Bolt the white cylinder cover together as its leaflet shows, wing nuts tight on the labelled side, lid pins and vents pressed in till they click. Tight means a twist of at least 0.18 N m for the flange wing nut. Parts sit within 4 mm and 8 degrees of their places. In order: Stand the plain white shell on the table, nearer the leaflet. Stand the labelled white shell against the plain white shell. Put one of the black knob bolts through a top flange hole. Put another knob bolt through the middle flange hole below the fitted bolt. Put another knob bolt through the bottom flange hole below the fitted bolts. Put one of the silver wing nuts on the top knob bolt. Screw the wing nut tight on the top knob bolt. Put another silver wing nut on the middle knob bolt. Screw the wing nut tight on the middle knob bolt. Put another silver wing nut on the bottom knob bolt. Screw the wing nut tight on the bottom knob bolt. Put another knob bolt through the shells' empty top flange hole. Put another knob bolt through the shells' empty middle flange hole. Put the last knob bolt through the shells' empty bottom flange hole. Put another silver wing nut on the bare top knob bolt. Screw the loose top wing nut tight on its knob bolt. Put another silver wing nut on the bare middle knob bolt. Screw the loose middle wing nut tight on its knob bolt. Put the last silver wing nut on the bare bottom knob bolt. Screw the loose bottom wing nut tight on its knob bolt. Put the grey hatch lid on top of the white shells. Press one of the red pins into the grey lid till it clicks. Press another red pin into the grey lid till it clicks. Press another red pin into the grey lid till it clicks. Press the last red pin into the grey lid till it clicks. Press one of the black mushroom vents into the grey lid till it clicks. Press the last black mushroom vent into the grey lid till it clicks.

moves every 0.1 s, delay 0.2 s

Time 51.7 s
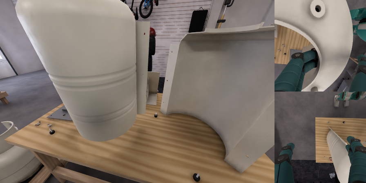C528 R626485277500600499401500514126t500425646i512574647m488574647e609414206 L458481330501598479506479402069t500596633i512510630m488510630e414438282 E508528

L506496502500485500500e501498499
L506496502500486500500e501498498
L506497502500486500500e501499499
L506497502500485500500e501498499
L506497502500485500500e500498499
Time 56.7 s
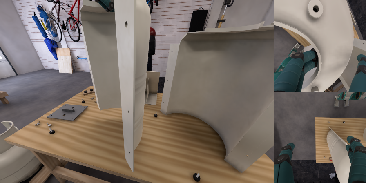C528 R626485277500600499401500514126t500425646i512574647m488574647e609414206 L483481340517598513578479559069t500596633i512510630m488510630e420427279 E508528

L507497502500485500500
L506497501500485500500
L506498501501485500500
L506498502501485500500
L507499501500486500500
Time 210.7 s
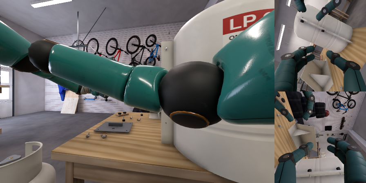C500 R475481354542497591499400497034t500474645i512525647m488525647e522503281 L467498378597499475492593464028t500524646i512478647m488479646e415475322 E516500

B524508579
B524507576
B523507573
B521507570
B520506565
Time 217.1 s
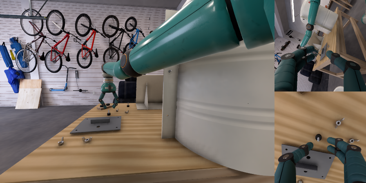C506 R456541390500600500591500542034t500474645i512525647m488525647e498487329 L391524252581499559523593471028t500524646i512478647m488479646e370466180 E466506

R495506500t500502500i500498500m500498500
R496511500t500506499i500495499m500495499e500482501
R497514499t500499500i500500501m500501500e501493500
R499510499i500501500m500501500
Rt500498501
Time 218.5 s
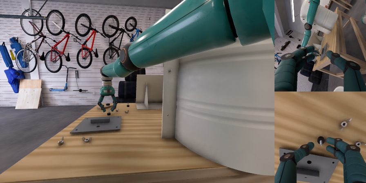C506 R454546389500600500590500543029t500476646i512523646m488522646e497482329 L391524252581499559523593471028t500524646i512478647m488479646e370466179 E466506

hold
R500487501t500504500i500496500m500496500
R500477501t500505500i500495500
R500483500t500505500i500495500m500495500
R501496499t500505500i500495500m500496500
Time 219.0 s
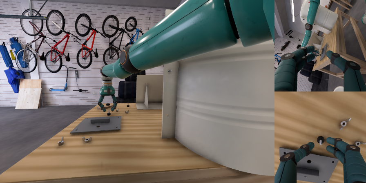C506 R454544389500600500591500543028t500477646i512522647m488522646e498483329 L391524252581499559523593471028t500524646i512478647m488479646e370466179 E466506

Rt500505500i500495500m500496500
Rt500505500i500495500m500495500
Rt500505500i500495500
Rt500505500i500495500m500495500
Rt500505500i500495500m500495500
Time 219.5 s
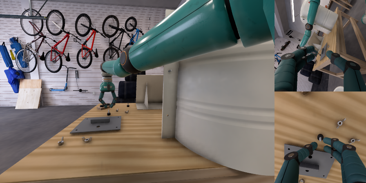C506 R454540389500600500591500543012t500485646i512515647m488515646e498484329 L391524252581499559523593471028t500524646i512478647m488479646e370466179 E466506

Rt500505500i500495500m500495500
R500498500t500505500i500495500m500495500
R500495500i500495500m500495500
R500491500t500503499i500497499m500498499
R500487500t500513494i500490496m500491496
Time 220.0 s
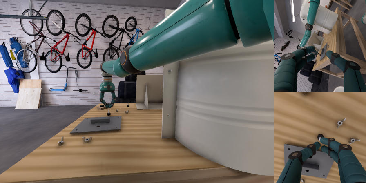C506 R454540389500600500591500543000t500493646i512507647m488508647e498484329 L391524252581499559523593471028t500524646i512478647m488479646e370466179 E466506

R500482500t500523487i500483491m500483492
R500479500t500528481i500477487m500478488
R500482500t500521486i500482490m500483491
R500488500t500516490i500486493m500487493
R500494500t500514491
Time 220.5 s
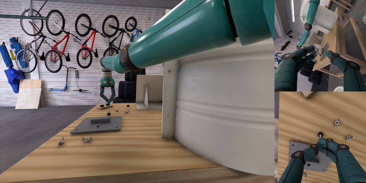C506 R454531389500600500591500542000t500500643i512502645m488503645e497481329 L391524252581499559523593471028t500524646i512478647m488479646e370466179 E466506

hold
R500500500
Rt500515490i500486492m500487493
hold
R500501500t500516490m500486493
R500505500t500517489i500485492m500485492
R500510500
R500514500m500486492
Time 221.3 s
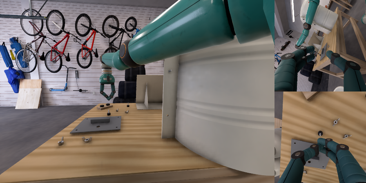C506 R454528389500600500591500542000t500501643i512501645m488502645e497479329 L391524252581499559523593471028t500524646i512478647m488479646e370466179 E466506

R500517500
R500517500
R500515500
R500511500
R500507500
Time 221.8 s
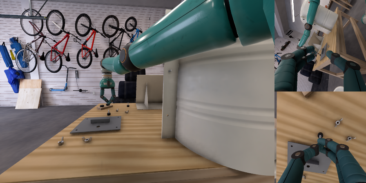C506 R454536389500600500590500543000t500501643i512501645m488502645e498483329 L391524252581499559523593471028t500524646i512478647m488479646e370466179 E466506

R500504500
R500503500
hold
hold
hold
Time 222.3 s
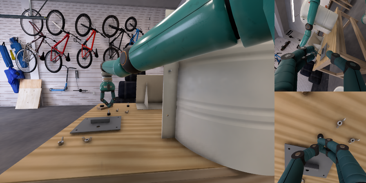C506 R454540389500600500591500543000t500501643i512501645m488502645e498484329 L391524252581499559523593471028t500524646i512478647m488479646e370466179 E466506

Rt500516490i500486493m500487493
Rt500504496i500497497m500497497
Rt500485501i500514500m500514501
Rt500479502i500521501m500522502
Rt500476503i500520502
Ri500513502
Rm500505500
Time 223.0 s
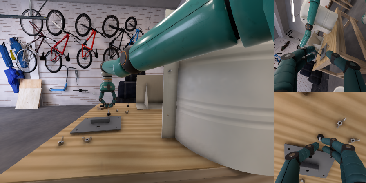C506 R454540389500600500591500543014t500485644i512516646m488517646e498484329 L391524252581499559523593471028t500524646i512478647m488479646e370466179 E466506

Ri500503500
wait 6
R500499500
R500496500
R500491500
R500484500
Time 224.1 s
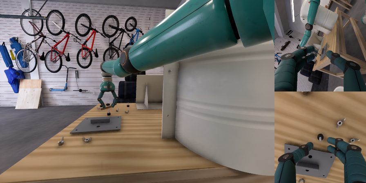C506 R454539389500600500591500543034t500474645i512525646m488525646e498484329 L391524252581499559523593471028t500524646i512478647m488479646e370466179 E466506

R500479500
R500477500
R500480500
R500485500
R500491500
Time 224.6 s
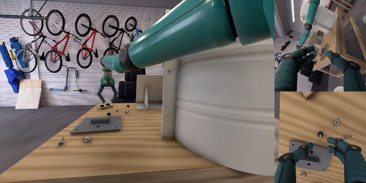C506 R454531389500600500591500542034t500474645i512525646m488525646e497481329 L391524252581499559523593471028t500524646i512478647m488479646e370466179 E466506

R500496500
hold
hold
hold
R501507500500496501500
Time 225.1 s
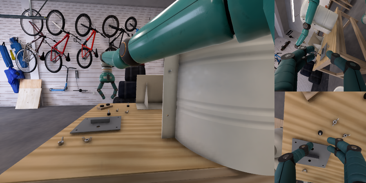C506 R454526389500600500591500542034t500474645i512525646m488525646e497478329 L391524252581499559523593471028t500524646i512478647m488479646e370466179 E466506

R503514500500493501500
R505520500500491500500e500521497
R505520499500490500500e500520498
R503513499500493500500e501513500
Re500504500 L500500500
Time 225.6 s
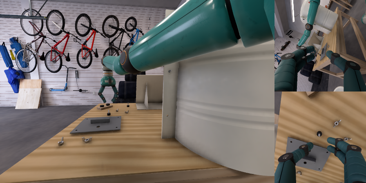C506 R455533389500600500585500552034t500474645i512525646m488525646e498485329 L391524252581499559523593471028t500524646i512478647m488479646e370466179 E466506

hold
hold
R498503500t500502500i500498500m500498500
R495506500t500505499i500496499m500496499
R495511501t500502500i500498500m500498500
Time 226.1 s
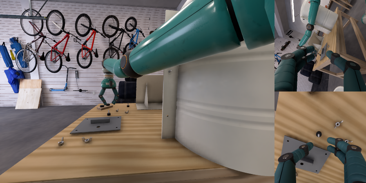C506 R456535389500600500583500556034t500474645i512525646m488525646e498488328 L391524252581499559523593471028t500524646i512478647m488479646e370466180 E466506

R496515501t500506499i500495499m500495499
R498518501t500499501i500501501m500501501
R499518500
R500514500
R500511500i500501500m500501500
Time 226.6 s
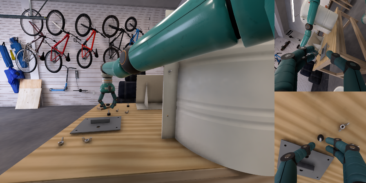C506 R454543389500600500583500556026t500478645i512522646m488521646e497485329 L391524252581499559523593471028t500524646i512478647m488479646e370466180 E466506

hold
R500501500
hold
hold
R500488500t500504500i500496500m500496500
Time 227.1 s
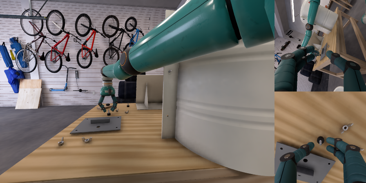C506 R454546389500600500583500556029t500476646i512523647m488523647e498485329 L391524252581499559523593471028t500524646i512478647m488479646e370466180 E466506

R500477500t500505500i500495500m500495500
R500482500t500505500i500495500m500495500
R500494500t500505500i500495500m500495500
Rt500505500i500495500m500495500
Rt500505500i500495500m500495500
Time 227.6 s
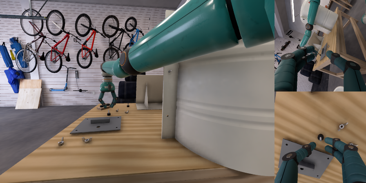C506 R454540389500600500583500556020t500481646i512518647m488518647e497485329 L391524252581499559523593471028t500524646i512478647m488479646e370466180 E466506

Rt500505500i500495500m500495500
Rt500505500i500495500m500495500
Rt500505500i500495500m500495500
Rt500505500i500495500m500494500
R500498500t500505500i500495500m500494500
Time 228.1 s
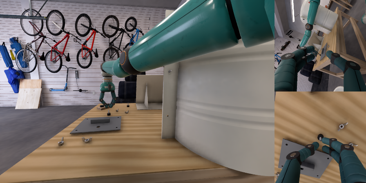C506 R454540389500600500583500556005t500489646i512511647m488511647e497485329 L391524252581499559523593471028t500524646i512478647m488479646e370466180 E466506

R500495500t500503499i500497499m500497499
R500491500t500512494i500490496m500490496
R500487500t500522487i500482491m500483491
R500482500t500527481i500478487m500478487
R500479500t500525483
